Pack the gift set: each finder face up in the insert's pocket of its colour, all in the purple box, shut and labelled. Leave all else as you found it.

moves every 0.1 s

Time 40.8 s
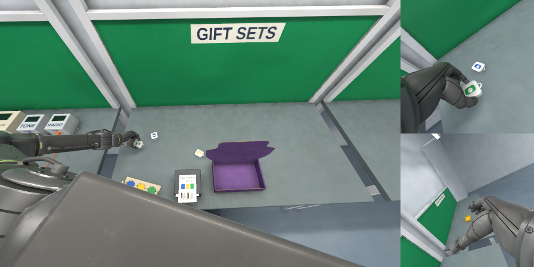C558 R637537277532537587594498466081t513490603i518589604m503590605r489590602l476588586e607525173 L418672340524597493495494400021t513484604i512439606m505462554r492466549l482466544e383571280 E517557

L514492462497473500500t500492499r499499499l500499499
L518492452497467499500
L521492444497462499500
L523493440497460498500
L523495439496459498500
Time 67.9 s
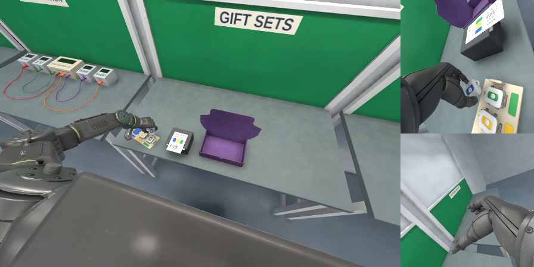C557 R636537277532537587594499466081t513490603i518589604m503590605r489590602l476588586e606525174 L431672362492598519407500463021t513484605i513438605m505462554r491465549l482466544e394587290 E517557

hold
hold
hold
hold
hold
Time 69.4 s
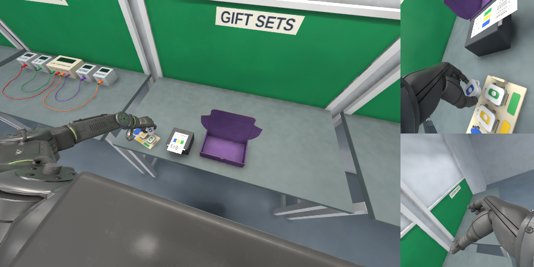C558 R637537277532537587594498466081t513490603i518589604m503590605r489590602l476588586e607525173 L430672362490598518414501448021t513484605i513438605m505462554r491465549l482466544e393585288 E517557

L489494502502472498500
L491495501502473497500e493494494
L492495502502473497500
L492496502502473497500
L488495504503468498500
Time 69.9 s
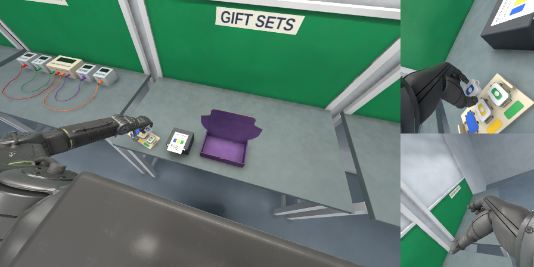C558 R637537277532537587594498466081t513490603i518589604m503590605r489590602l476588586e607525173 L427670363487598515440504420021t513484605i513438605m505462554r491465549l482466544e390584285 E517557

L484495505504463499500e506537467
L481496505505459499500
L479497505505457500500
L480498504505456500500
L481499504505456501500
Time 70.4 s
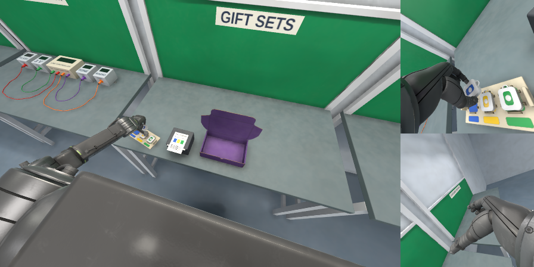C558 R637537277532537587594498466081t513490603i518589604m503590605r489590602l476588586e607525173 L420669365482598512485509402021t513484605i513438605m505462554r491465549l482466544e395599274 E517557

L483500504505456501500
L483501504505457502500
L484502505504457502500e539527510
L485503505504457502500
L485504505503457503500
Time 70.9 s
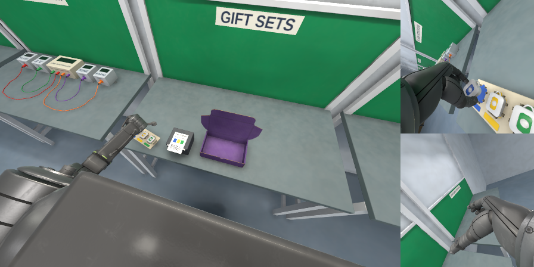C558 R637537277532537587594498466081t513490603i518589604m503590605r489590602l476588586e607525173 L412670367475597504549516414021t513484605i513438605m505462554r491465549l482466544e409612274 E517557

L486506505503458503500
L487510505502463503500
L490516504502469503500
L494519502501480502500
L497518501
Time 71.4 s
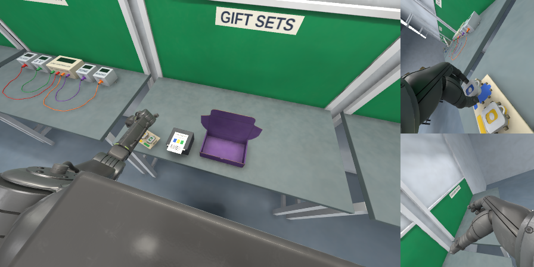C558 R636537277532537587594498466081t513490603i518589604m503590605r489590602l476588586e607525173 L407675368472596495581521445021t513484605i513438605m505462554r491465549l482466544e425615285 E517557

L499513500
hold
hold
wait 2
L500502500
L499504501499502500500
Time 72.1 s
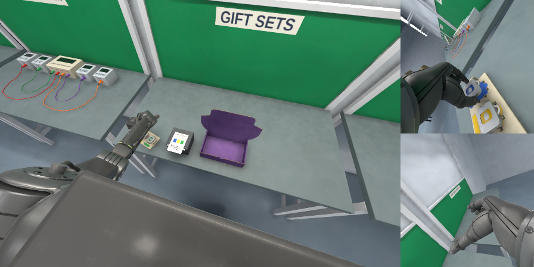C558 R636537277532537587594498466081t513490603i518589604m503590605r489590602l476588586e607525173 L407678368472596494581521446021t513484605i513438605m505462554r491465549l482466544e427615287 E517557

L498507502
L498510503499503500500
L499510502
L499508501
L500505499
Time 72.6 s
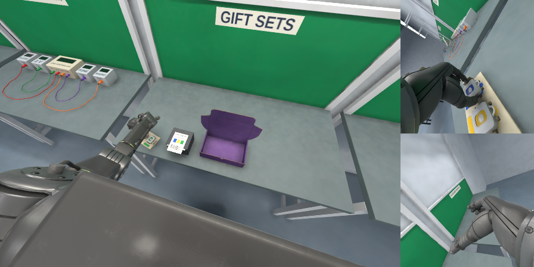C558 R636537277532537587594498466081t513490603i518589604m503590605r489590602l476588586e607525173 L407682369471596494580520443021t513484605i513438605m505462554r491465549l482466544e429614289 E517557

L500503498
hold
L500501499
hold
hold
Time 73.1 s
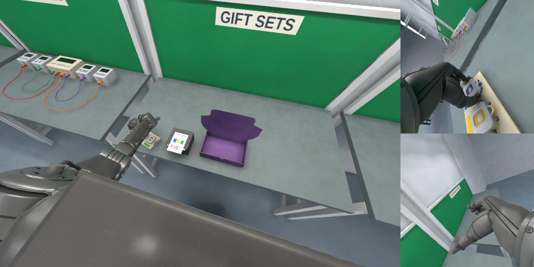C558 R636537277532537587594498466081t513490603i518589604m503590605r489590602l476588586e607525173 L407682370471596494580520443020t513483605i513438606m505462554r491465549l482466544e429614289 E517557

hold
Lt500496499i500504499
Lt501500500i500501500
Lt500501500i500499500
Lt500502500i500499500
Lt500503500i500498500
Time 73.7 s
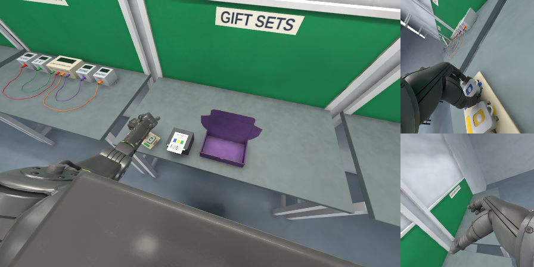C558 R636537277532537587594498466081t513490603i518589604m503590605r489590602l476588586e607525173 L407682370471596494580520443022t512484604i513436606m505462554r491465549l482466544e429614289 E517557

Lt500504500i500498500
Lt501504500
Lt501505500
hold
Lt501504501
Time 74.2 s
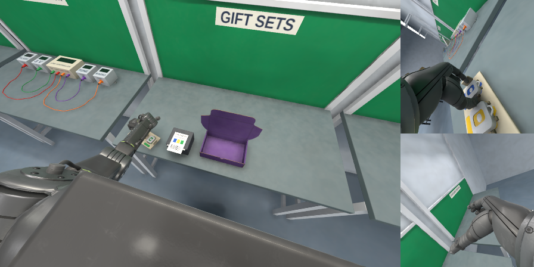C558 R636537277532537587594498466081t513490603i518589604m503590605r489590602l476588586e607525173 L407682370471596494580520443026t512487604i513434606m505462554r491465549l482466544e429614289 E517557

L499498499t501504501
L499494499i501499500
L499485498500501500500
L500471498500502500500i500499500
L501467497501510498500t500499500m500500502r500500501l500500501
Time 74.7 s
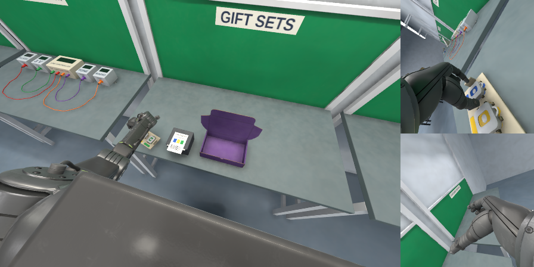C558 R636537277532537587594498466081t513490603i518589604m503590605r489590602l476588586e607525173 L407680369471596494579520443029t513490605i513434606m505462554r491465549l482466544e427615287 E517557

L504474494501522496500t499498500m500501504r500500503l500501502e461499469
L505485491502533493500m500500505r500500503l501502503e453495463
L507493490501539492500t500498500m500500505r500500503e449488464
L508496490500542491500m500500504l501501502
L509497490499542491500r500500502
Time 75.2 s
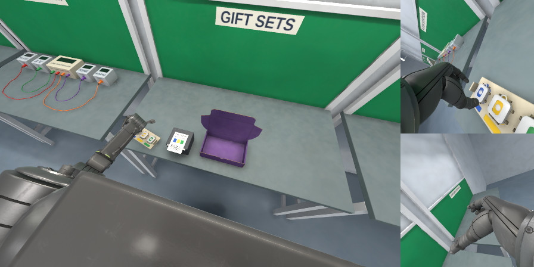C558 R637537277532537587594498466081t513490603i518589604m503590605r489590602l476588586e607525173 L409671367479598506551516416027t513488605i513434606m505463561r491465553l482468548e410612274 E517557

L509498490498543491500l500500501
L509499491498543491500m500500501
L509501491496543491500r500500501
L509502492495543491500l500499501
L507501492495538492500r500501501
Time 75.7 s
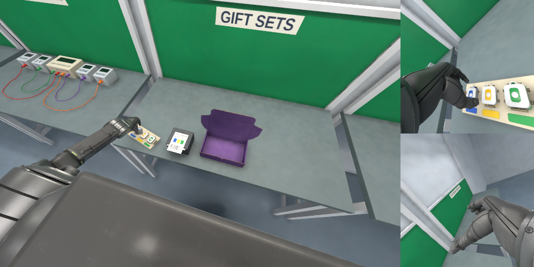C558 R637537277532537587594498466081t513490603i518589604m503590605r489590602l476588586e607525173 L415672364495600508495508400027t513487605i513434606m505463562r491465554l482468549e393597273 E517557

L503500494496531494500
L499500495497524496500
L497500496497521497500r500501501
L498500497497520498500
L502500497497521497500
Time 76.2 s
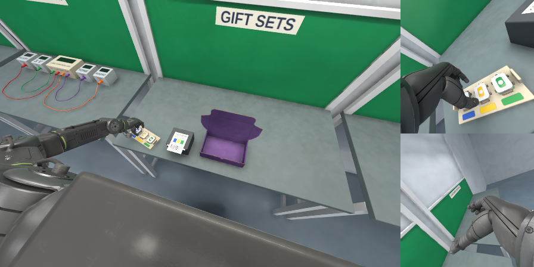C558 R637537277532537587594498466081t513490603i518589604m503590605r489590602l476588586e607525173 L416673361503600502459503409027t513487605i513434606m505463562r491467556l482467550e389584283 E517557

L505500498498518497500
hold
hold
hold
hold
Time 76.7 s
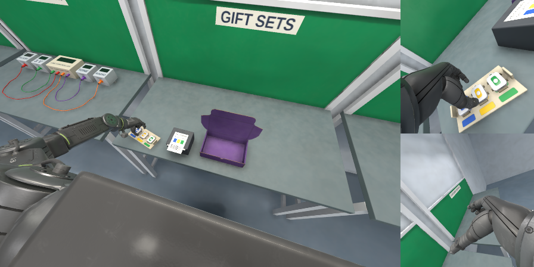C558 R637537277532537587594498466081t513490603i518589604m503590605r489590602l476588586e607525173 L417673361506600500445503417027t513487605i513434606m505463562r491467556l482467550e391588283 E517557

hold
Lt500501500i500498500m500500501
Lt500511500i500486498m499497511r500500503l500500501
Lt499526497i502473494m498479529r499492524l500500514
Lt499535490i504466489m498445532r497461541l497483534
Lt499531486i504472487m499433516r498432530l494447532
Lt499519487i503482489m500451500r499432507l492430506
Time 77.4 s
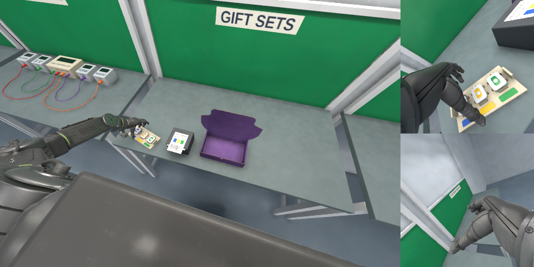C558 R637537277532537587594498466081t513490603i518589604m503590605r489590602l476588586e607525173 L417673361506600500445503417081t512522598i516398596m503415599r489432598l479450585e391588283 E517557

Lt501509492m501478494r500463494l494447488
Lt501504496m500491496r501486493l498476483
Lt501502498r500493496l500492491
L500503499t500495505i500505505m500504505r500504504l503505505
L500509499t500489509i500511509m500512509r500511509l502505505
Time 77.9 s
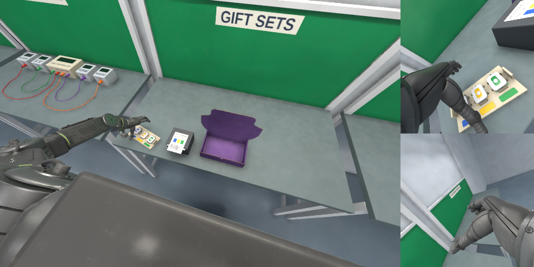C558 R637537277532537587594498466081t513490603i518589604m503590605r489590602l476588586e607525173 L417673361506600500445503416081t513531589i518390590m503390592r490391589l474396572e392588283 E517557

L501517499t500489508i500512509l502506506
L501523499t500492505i500507505m500506504r500506504l500504504
L500525499t500498502i500501501m500501500l500504503
L500524499t500502498i500503501m500502500
L500521499i500503501m500501501
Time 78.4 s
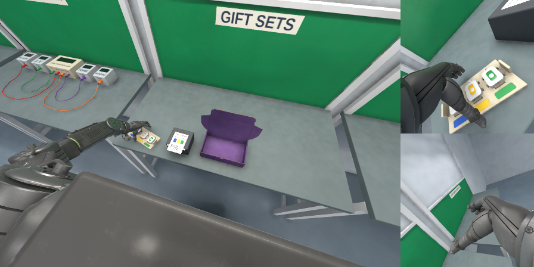C558 R637537277532537587594498466081t513490603i518589604m503590605r489590602l476588586e607525173 L417682361506600500445503417081t513520599i517402599m503402600r490403598l476406581e397595283 E517557

L500517499t500499500i500502501m500501501
L500512499t500497502i500499500m500499500
Lt500495503i500502501m500501500
Lt500498501i500501500
Lt500497501i500502501m500502501
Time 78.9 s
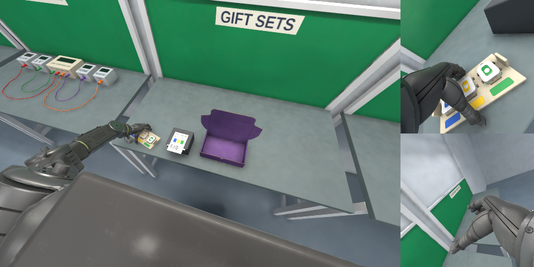C558 R637537277532537587594498466081t513490603i518589604m503590605r489590602l476588586e607525173 L417687361506600500445503416081t513518599i517405600m503404601r490403598l476406581e401599284 E517557

Lt500499500i500499500m500500501
Lm500499500
Lt500498501i500501501m500502501r500504502l500503503
Lt500496503i500505503m500505503r500506503l500505504
Lt500495503i500506503r500506503
Li500506503m500506503r500505502l500505503
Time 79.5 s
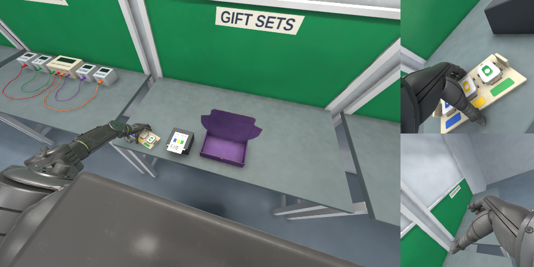C558 R637537277532537587594498466081t513490603i518589604m503590605r489590602l476588586e607525173 L417686361506600500445503416081t513516601i517409603m503405603r490409601l476411585e401599284 E517557

Lt500491503i500505502m500507502r500505501l500503502
Lt500492503m500508502
Li500503501r500506500
Li500503501r500506500l500501501
Lt500499501i500507501m500506501r500501500
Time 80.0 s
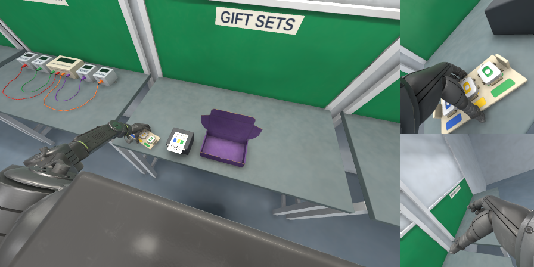C558 R637537277532537587594498466081t513490603i518589604m503590605r489590602l476588586e607525173 L417686361506600500445503417081t513513602i517414605m503408604r490415602l476413586e400599284 E517557

hold
Li501500500l500503501
Lt500496501i501500500m500499500r500501500l500504502
Lt500490503i500504501m500501500
Lt500486505i499509502m500503501r500502501
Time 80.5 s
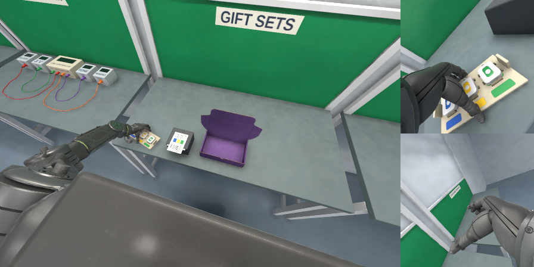C558 R637537277532537587594498466081t513490603i518589604m503590605r489590602l476588586e607525173 L417686361506600500445504416081t513514602i518415605m503408604r490415602l476417588e400599284 E517557

Lt500483505i499511502m500505501r500504501
Lr500504501
Lr500503501
L499499499
L499493499
L499481499
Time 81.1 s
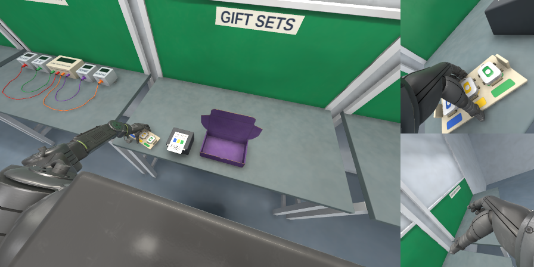C558 R637537277532537587594498466081t513490603i518589604m503590605r489590602l476588586e607525173 L417685361506600500445503416081t513512603i517415605m503412605r490414602l476418589e400599284 E517557

L499465499e475470498
L500446499e466453498
L503432497
L521438493499498500500
L541454488499496500500
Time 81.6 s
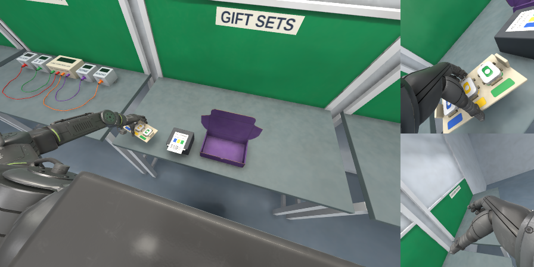C558 R637537277532537587594498466081t513490603i518589604m503590605r489590602l476588586e608525173 L420664361505600500446502416081t513511603i517415605m503413605r489415602l476418589e388581283 E517557

L561475485499494499500
L571488483500493499500
L578495482500492498500
L580497482501491499500t500487503i500512502r500502500
L582497482501490499500
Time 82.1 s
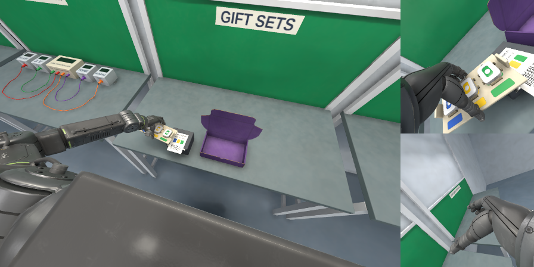C558 R637537277532537587594498466081t513490603i518589604m503590605r489590602l476588586e607525173 L449660353506600499454502411081t513511603i517415605m503413605r489414602l476418589e389582284 E517557

L582497483501490499500
L583497482501490499500
L583498482501491500500
L583498481501491500500
L583499481501492500500
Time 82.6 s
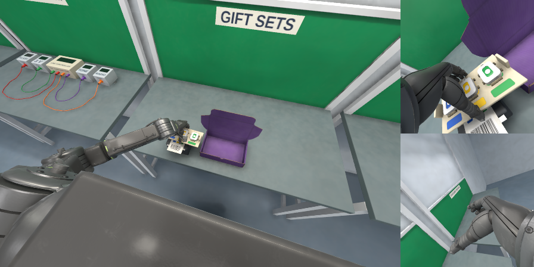C558 R637537277532537587594498466081t513490603i518589604m503590605r489590602l476588586e607525173 L483660346506600501467502406081t513512603i518415605m503413605r489414602l476418589e406604285 E517557

L583500481501494500500
L583502482e570532506
L583503482e572525506
L582505483500500499500e572518505
L573510485500500499500e566513502
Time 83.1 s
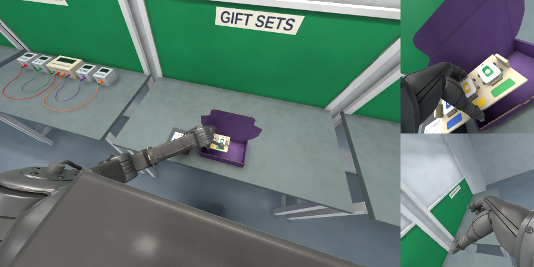C558 R636537277532537587594498466081t513490603i518589604m503590605r489590602l476588586e607525173 L517662339506600501471503404081t513512603i518415605m503413605r489414602l476418589e434618286 E517557

L560516488i499512502r501503501
L542520492
L526519495
L513514497
hold
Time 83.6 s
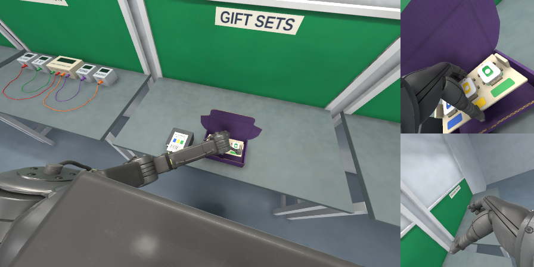C558 R636537277532537587594498466081t513490603i518589604m503590605r489590602l476588586e607525173 L531668337506600501471503404081t513512603i517415605m503413605r490415603l476418589e451620286 E517557

Lr500502500
hold
hold
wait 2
L498499500
L497500500
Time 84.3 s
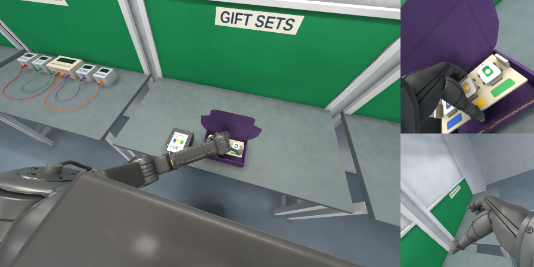C558 R636537277532537587594498466081t513490603i518589604m503590605r489590602l476588586e607525173 L532669337506600501471503404081t513512603i517415605m503413605r490415602l476418589e451620285 E517557

hold
hold
hold
L499504502
L500510504
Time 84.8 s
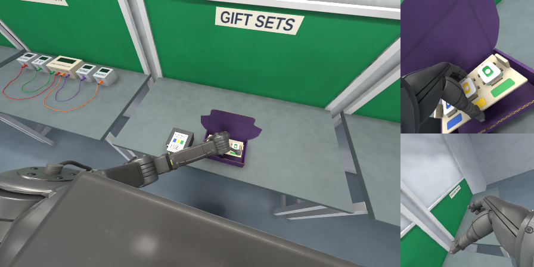C558 R636537277532537587594498466081t513490603i518589604m503590605r489590602l476588586e607525173 L531670337506600501471503404081t513512603i517415605m503413605r490415602l476418589e451620285 E517557

L501519504
L501526503
L500529501
L499528500
L499523500
